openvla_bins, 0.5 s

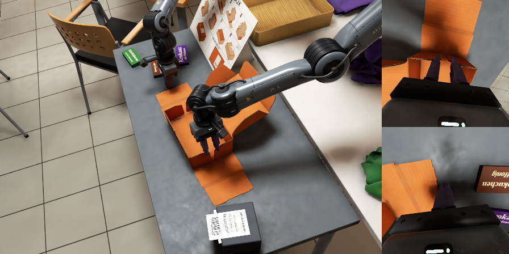R -90 -177 1464, 3 64 77, -41 -69 60, 0. L 66 70 1173, 17 72 67, -91 38 -18, 28. Base. Camera 1052, -11 -61 -79

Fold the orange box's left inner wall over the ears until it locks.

133 127 106 114 135 125 14 128 128 128 128 128 128 81 128 128 128
